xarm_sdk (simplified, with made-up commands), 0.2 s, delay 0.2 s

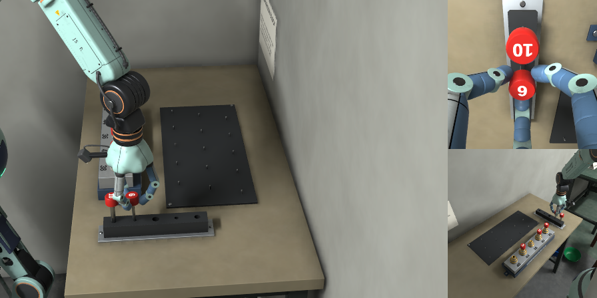R 479 -111 86, 0 0 -100, 14 99 0, 23, tips 0 -20 146, 17 10 147, -17 10 146. Base. Camera 1002 -1280 1028, -22 81 -54, 96 27 1
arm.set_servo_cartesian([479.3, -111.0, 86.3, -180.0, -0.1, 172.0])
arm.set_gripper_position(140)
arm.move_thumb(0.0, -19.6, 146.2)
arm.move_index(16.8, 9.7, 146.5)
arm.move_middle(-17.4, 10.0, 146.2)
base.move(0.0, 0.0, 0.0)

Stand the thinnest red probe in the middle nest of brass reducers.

arm.set_servo_cartesian([479.5, -110.9, 139.9, -180.0, 0.0, 172.0])
arm.set_gripper_position(50)
arm.move_thumb(0.0, -12.1, 142.7)
arm.move_index(6.5, 4.3, 141.1)
arm.move_middle(-7.1, 4.5, 140.9)
